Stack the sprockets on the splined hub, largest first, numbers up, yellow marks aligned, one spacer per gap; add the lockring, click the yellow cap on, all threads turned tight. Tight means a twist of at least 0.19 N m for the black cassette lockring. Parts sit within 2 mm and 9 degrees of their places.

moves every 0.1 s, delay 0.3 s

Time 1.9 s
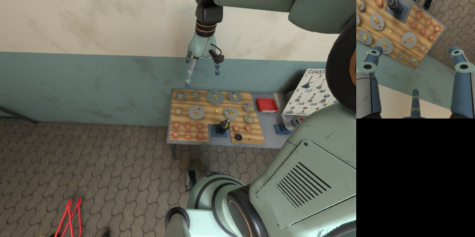C562 R520587349499600500400499503142t500418647i571541647m429541647e547510268

hold
R506506496t500505500i496498500m504498500
R512512493500499500500
R518517489500498500500i496498500m504498500
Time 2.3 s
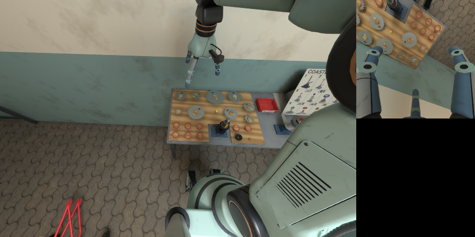C562 R520587349499600500400499503142t500418647i571541647m429541647e547510268

R523521486500497500500t500508502i488493503m512493503
R528526483500497500500t500501500i499499500m501500500
R532530480500497500500t500510502i486492503m514492503
R534532479500497499500t500497499i505503498m495503498
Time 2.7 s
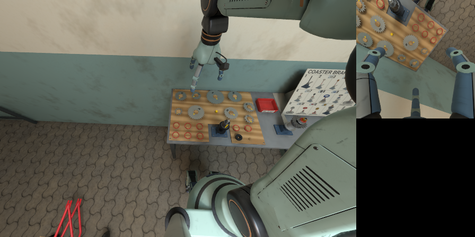C562 R526593346499600500400499501137t500423647i566538647m434538647e549509265

R534533479500497499500
R534532480500497499500
R534532480500496499500
R533532479500496499500
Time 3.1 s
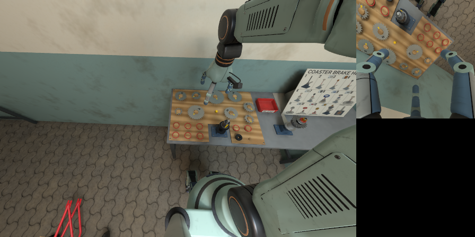C562 R540606338499600500400499497124t500428648i560534649m440535649e552507260

R533531479500497500500
R530528482500497500500
R525524485500498499500
R519518488500498499500
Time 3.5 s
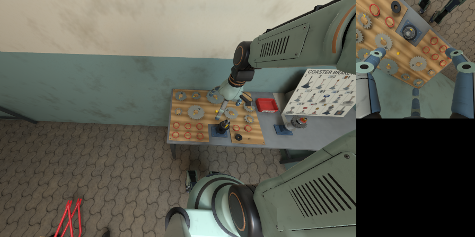C562 R555621329499600500400499491136t500424647i566538647m434538647e554507258

R514514491
R508508495
R502502499500500499500
hold
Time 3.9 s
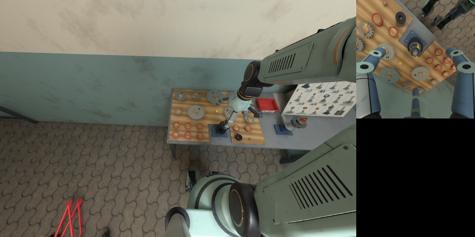C562 R565630323499600500401499488136t500424647i566538647m434538647e556507260

hold
R501500506t500499500i501500500m499500500
R501500512
R501500520
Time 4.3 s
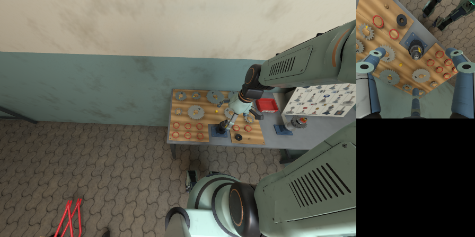C562 R566631322500600500401500488136t500424647i566538647m434538647e557507261

R501500527500498500500
R502501539500496500500
R503502550500494500500
R503505554500492500500
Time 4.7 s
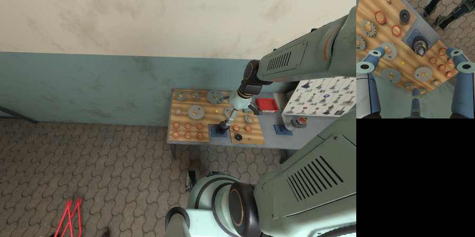C562 R566631329500600500401500488138t500423647i567538647m433538647e557509264

R503508553501492500500
R503511552501492500500
R504514552501492500500
R504520550501493500500
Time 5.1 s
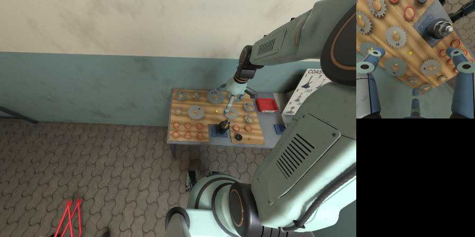C562 R567633350500600499403500478138t500423647i567538647m433538647e559515279

R503526547501493500500
R502532541501492500500
R502539536502492500500
R502545527502492500500
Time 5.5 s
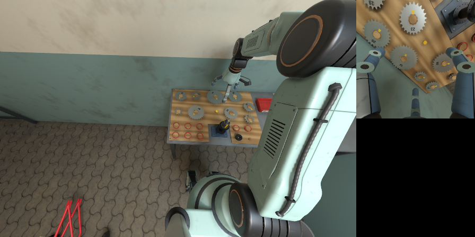C562 R568640372500600499406499467138t500423647i567538647m433538647e561529297

R501548518501493500500
R500541510501495500500
R500532504
R500521501
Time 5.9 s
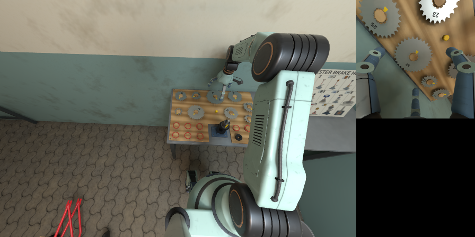C562 R569657385500600499410499456138t500423647i567538647m433538647e562546311

R500513500501500500500
R500506500
hold
hold
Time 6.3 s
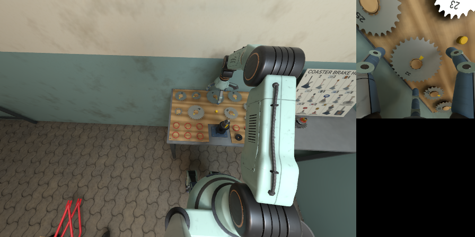C562 R569670387500600500412500453138t500423647i567538647m433538647e563556317

hold
R498506500
R497512500
R498513500
R499509501
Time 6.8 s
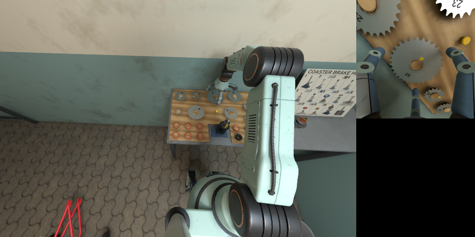C562 R569671387500600500412500453138t500423647i567538647m433538647e563556317

R500505500
R500502500
hold
Rt500505500i495498500m504498500
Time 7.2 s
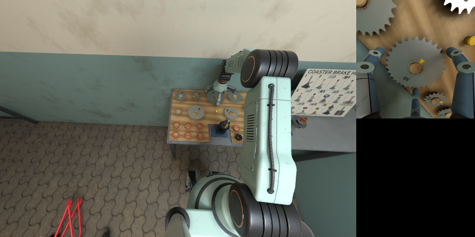C562 R568675387500600500412500453138t500423647i567538647m433538647e562559318

hold
Rt500505500i496498500m504498500
Ri496498500m504498500
Rt500502500i496498500m504498500
